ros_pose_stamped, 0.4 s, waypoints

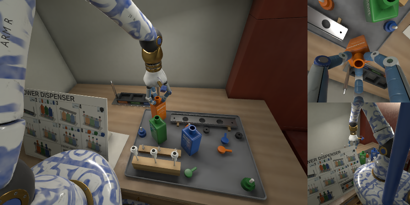R 512 -130 134, 0 -1 -100, -1 100 -1, 28, tips 0 -25 147, 18 11 146, -18 11 146. Base. Camera 65 -242 538, 71 21 -68, 20 -98 -9
pose: {position: {x: 0.5121, y: -0.1302, z: 0.1338}, orientation: {x: 0.005, y: -1.000, z: 0.004, w: 0.002}}
gripper: {position: 0.0283}
thumb: {thumb_x: 0.0000, thumb_y: -0.0251, thumb_z: 0.1466}
index: {index_x: 0.0177, index_y: 0.0105, index_z: 0.1465}
middle: {middle_x: -0.0178, middle_y: 0.0106, middle_z: 0.1465}
base: {forward: 0.0000, left: 0.0000, turn_left: 0.000}

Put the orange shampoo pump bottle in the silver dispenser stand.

pose: {position: {x: 0.5122, y: -0.1298, z: 0.1334}, orientation: {x: 0.005, y: -1.000, z: 0.004, w: 0.001}}
gripper: {position: 0.0055}
thumb: {thumb_x: 0.0000, thumb_y: -0.0170, thumb_z: 0.1467}
index: {index_x: 0.0117, index_y: 0.0063, index_z: 0.1466}
middle: {middle_x: -0.0116, middle_y: 0.0063, middle_z: 0.1465}
base: {forward: 0.0001, left: 0.0003, turn_left: 0.000}
